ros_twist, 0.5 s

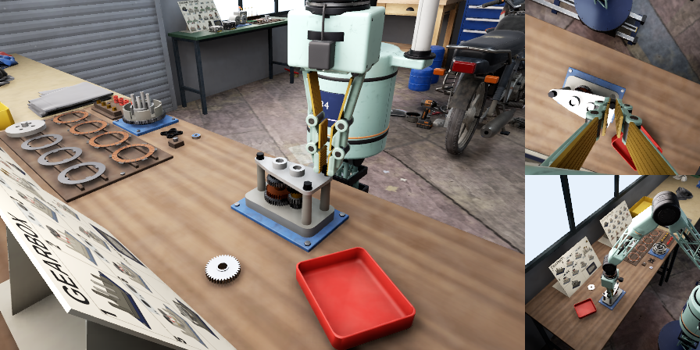R 614 329 953, 0 0 -100, -24 97 0, 12. Base. Camera 1080 636 1245, -61 -61 -50, -69 72 -3

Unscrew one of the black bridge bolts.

twist: {linear: {x: 0.000, y: 0.000, z: -0.008}, angular: {x: 0.00, y: 0.00, z: 0.01}}
gripper: {position: 0.023}
cmd_vel: {linear: {x: 0.000, y: 0.000}, angular: {z: 0.000}}
